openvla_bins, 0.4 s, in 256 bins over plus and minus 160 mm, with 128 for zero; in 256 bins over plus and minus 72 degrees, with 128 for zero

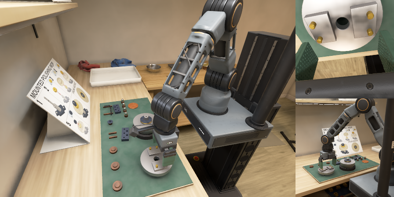R 53 183 553, -1 85 52, -27 -50 82, 94. Base. Camera 526, 2 -85 -52

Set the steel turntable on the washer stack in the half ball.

115 140 131 129 127 128 255 128 128 128
